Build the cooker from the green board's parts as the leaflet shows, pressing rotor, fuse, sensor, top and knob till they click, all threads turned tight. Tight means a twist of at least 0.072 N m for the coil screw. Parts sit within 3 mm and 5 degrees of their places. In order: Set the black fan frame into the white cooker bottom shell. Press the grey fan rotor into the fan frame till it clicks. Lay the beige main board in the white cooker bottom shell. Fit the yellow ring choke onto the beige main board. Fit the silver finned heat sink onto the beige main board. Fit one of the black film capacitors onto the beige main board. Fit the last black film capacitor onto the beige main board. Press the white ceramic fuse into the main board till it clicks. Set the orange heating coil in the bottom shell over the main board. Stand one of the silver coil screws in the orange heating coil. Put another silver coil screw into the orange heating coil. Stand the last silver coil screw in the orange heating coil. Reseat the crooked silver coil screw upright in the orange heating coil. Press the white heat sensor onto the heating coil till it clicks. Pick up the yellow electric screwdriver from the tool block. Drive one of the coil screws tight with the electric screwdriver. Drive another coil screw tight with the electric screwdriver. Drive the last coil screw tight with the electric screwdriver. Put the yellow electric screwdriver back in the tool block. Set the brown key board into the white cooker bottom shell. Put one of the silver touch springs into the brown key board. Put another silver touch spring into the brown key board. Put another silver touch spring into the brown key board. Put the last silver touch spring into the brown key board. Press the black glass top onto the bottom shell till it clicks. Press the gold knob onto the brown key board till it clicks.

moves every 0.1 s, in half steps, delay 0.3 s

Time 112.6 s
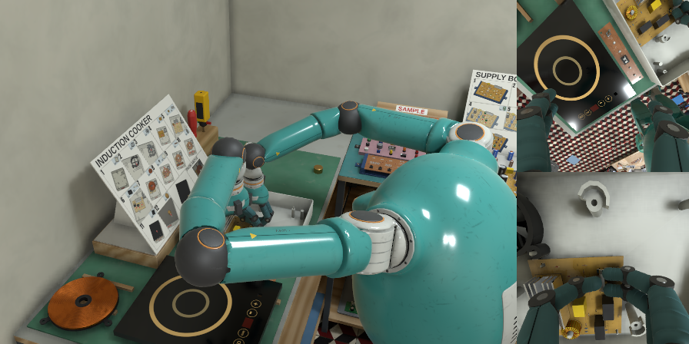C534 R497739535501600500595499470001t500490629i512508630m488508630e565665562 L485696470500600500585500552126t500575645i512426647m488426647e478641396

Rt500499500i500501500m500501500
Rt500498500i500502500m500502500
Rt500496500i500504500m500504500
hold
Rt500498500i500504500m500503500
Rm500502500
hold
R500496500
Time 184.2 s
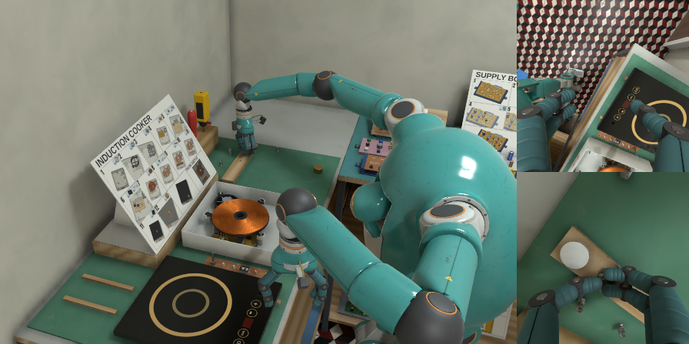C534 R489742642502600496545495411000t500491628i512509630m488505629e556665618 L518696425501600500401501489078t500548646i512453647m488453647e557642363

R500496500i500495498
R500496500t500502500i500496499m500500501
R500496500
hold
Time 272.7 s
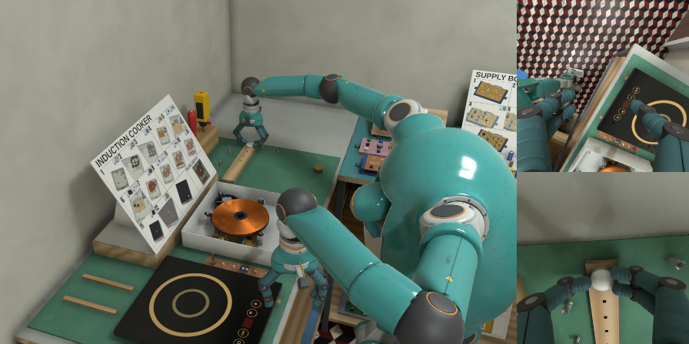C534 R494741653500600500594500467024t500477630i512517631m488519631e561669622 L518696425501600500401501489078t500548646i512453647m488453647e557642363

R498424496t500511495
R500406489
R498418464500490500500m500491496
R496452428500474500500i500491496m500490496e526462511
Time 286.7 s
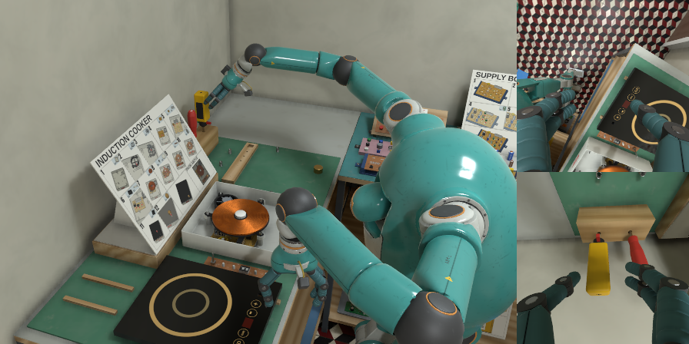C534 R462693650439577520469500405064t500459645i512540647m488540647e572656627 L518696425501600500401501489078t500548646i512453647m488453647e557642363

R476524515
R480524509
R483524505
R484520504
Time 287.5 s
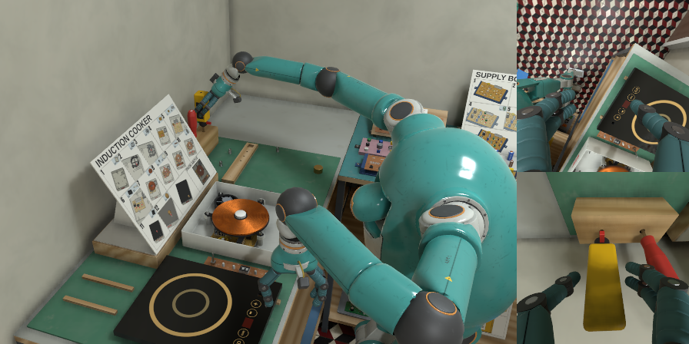C534 R452704655440578517473500404064t500459645i512540647m488540647e558663620 L518696425501600500401501489078t500548646i512453647m488453647e557643363

Rt500505500i500495500m500495500
hold
Rt500505500i500495500m500495500
Rt500505500i500495500m500495500
Rt500505500i500495500m500495500
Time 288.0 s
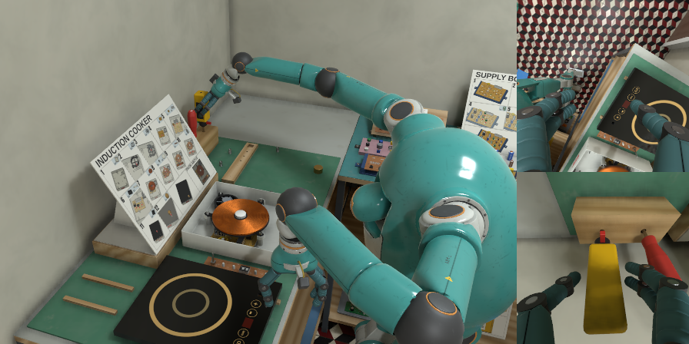C534 R452704655440578517473500404058t500462645i512537647m488537647e557663620 L518696425501600500401501489078t500548646i512453647m488453647e557642363

Rt500505500i500495500m500495500
Rt500505500i500495500m500495500
Rt500505500i500495500m500495500
Rt500505500i500495500m500494500
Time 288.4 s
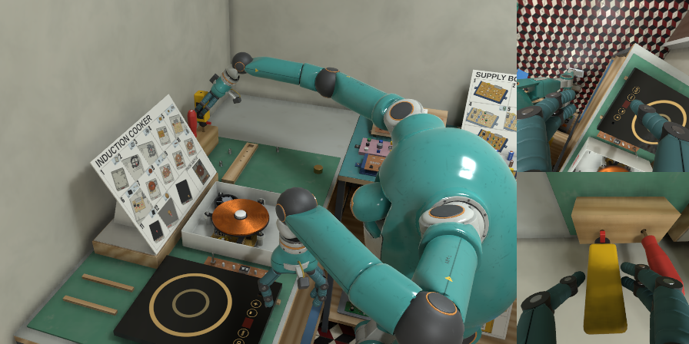C534 R452704655440578517473500404048t500467646i512532647m488532647e557663620 L518696425501600500401501489078t500548646i512453647m488453647e557643363

Rt500505500i500499500m500494500
R500500500t500501500i500499500m500499500
Rt500516495i500488497m500488497
Rt500530487i500476492m500477492
Rt500539480i500468488m500469487
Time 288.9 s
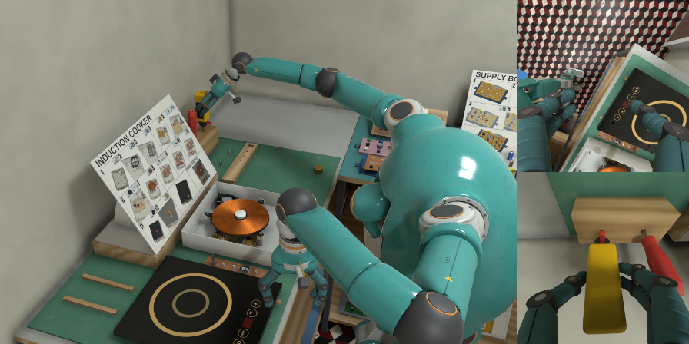C534 R452704655440578517473500404038t500472646i512528647m488527647e557663620 L518696425501600500401501489078t500548646i512453647m488453647e557643363

R500482500m500469487
R500452500i500468487m500468487
R500418500
R502396499
R504388500
R506390500
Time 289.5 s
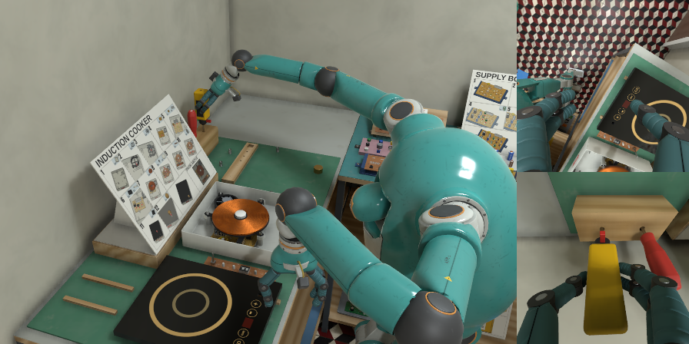C534 R452700655440578517473500404035t500474645i512527646m488526647e557661619 L518696425501600500401501489078t500548646i512453647m488453647e557643363

R520410491
R543442478
R562470467
R563492443500494500500
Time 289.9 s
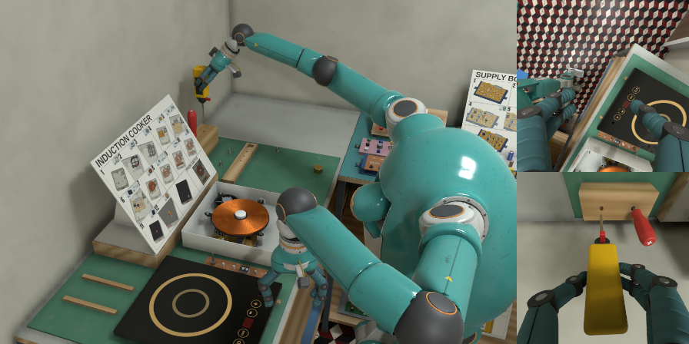C534 R452677655440578517473500404035t500474645i512527646m488526647e554651616 L518696425501600500401501489078t500548646i512453647m488453647e557642363

R553506415500486500500
R541514396498484501500
R532516391498482501500
R530516392500482500500e541484509
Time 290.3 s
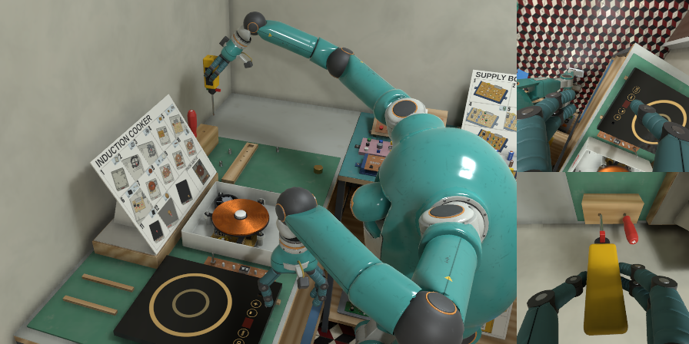C534 R465669646440578516475500403035t500474645i512527646m488526647e572648626 L518696425501600500401501489078t500548646i512453647m488453647e557642363

R530516392500482500500e533484506
R526516391498482501500e521488504
R522518391497482499500
R512516393497482499500
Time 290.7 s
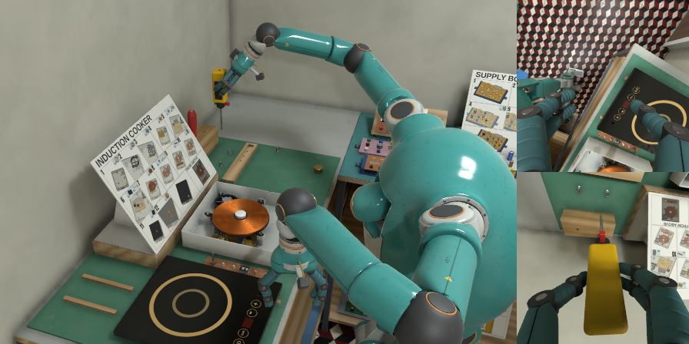C534 R471672626438578509486500401035t500474645i512527646m488526647e580646628 L518696425501600500401501489078t500548646i512453647m488453647e557643363

R504516392500482500500
R500516392500480500500
R500516392500480500500
R496516393498480501500
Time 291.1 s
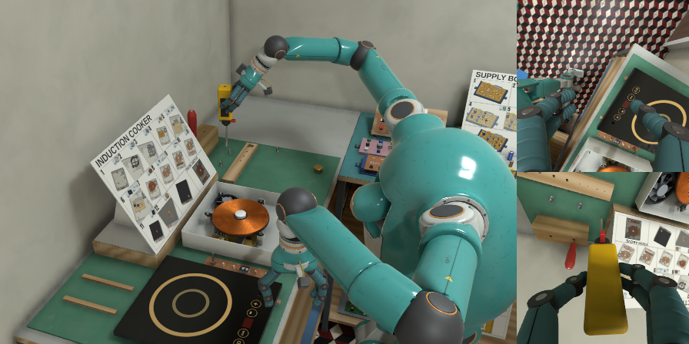C534 R476676600437578500500500400035t500474645i512527646m488526647e580645628 L518696425501600500401501489078t500548646i512453647m488453647e557643363

R490516394498480501500
R478516396498480501500
R470516398498480501500e428522467
R464518400500480500500e425520460
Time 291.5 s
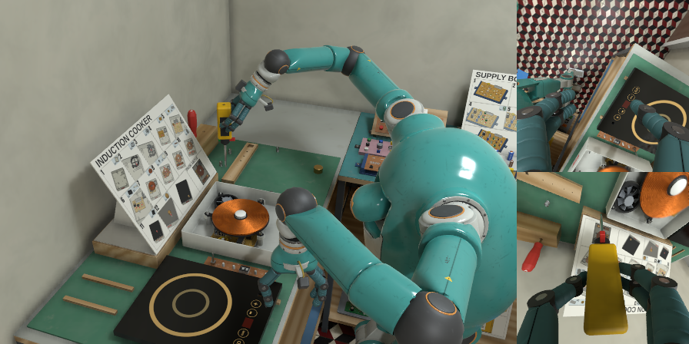C534 R475680577437577491515500401035t500474645i512527646m488526647e570650625 L518696425501600500401501489078t500548646i512453647m488453647e557643363

R463516403501482502500e428522457
R468518414499482503500e439522458
R474516428498484501500
R483516455
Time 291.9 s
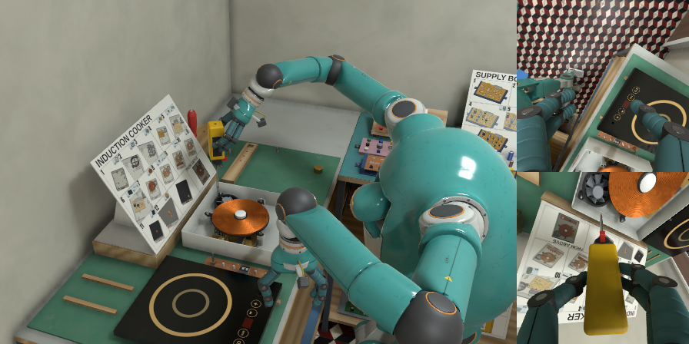C534 R469684554439577482529500404035t500474645i512527646m488526647e554655617 L518696425501600500401501489078t500548646i512453647m488453647e557643363

R493522479
R498516496
R502506499
R502500499
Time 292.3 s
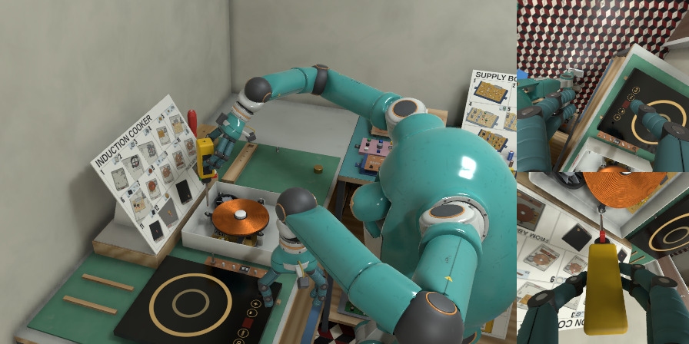C534 R464688541441577476537500407035t500474645i512527646m488526647e547658611 L518696425501600500401501489078t500548646i512453647m488453647e557642363

hold
hold
hold
hold
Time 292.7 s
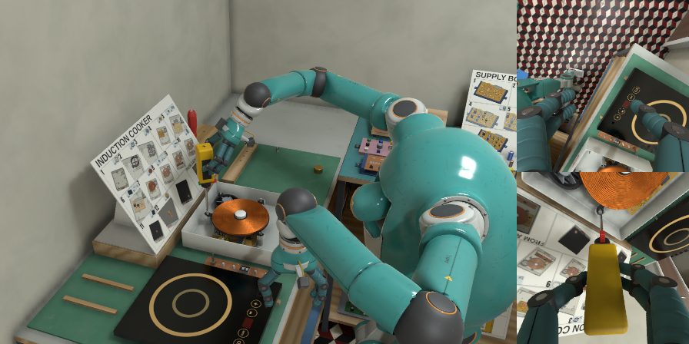C534 R464690540441577476537500407035t500474645i512527646m488526647e547659611 L518696425501600500401501489078t500548646i512453647m488453647e557642363

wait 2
R502498504
hold
R503500503
R503502501
R500502500
R500502500
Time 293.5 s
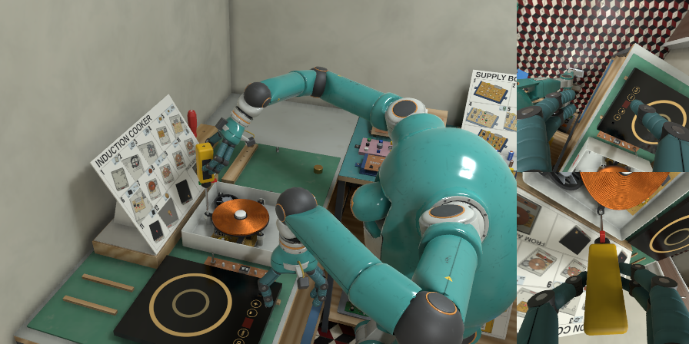C534 R464690541441577476537499407035t500474645i512527646m488526647e547659612 L518696425501600500401501489078t500548646i512453647m488453647e557642363

R502504499
R502504499
R500504500
R500502500
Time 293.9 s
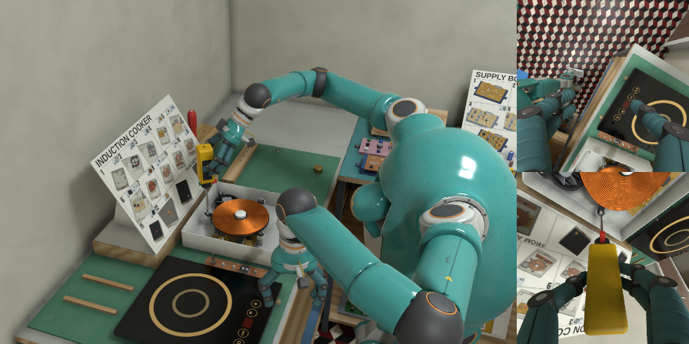C534 R464691541441577476537499407035t500474645i512527646m488526647e547659612 L518696425501600500401501489078t500548646i512453647m488453647e557642363

R500502500
R502502499
R502504499
R500498500
